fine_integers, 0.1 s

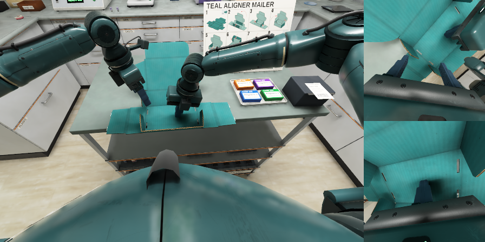R 471 -24 895, 8 23 -97, 3 -97 -23, 0. L 487 98 986, 4 -19 -98, -86 -51 6, 80. Base. Head -5 52. Camera 102 -7 1320, 62 -5 -79, -9 -100 0
47130,-2404,89549,-29100,-284,-1197,0,48722,9848,98617,26009,-14735,2004,7951,0,0,0,-888,9069

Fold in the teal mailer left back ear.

47113,-2580,88148,-29168,-288,-1125,0,48482,10078,98432,24717,-18015,1228,9344,11,2,1,-876,9064
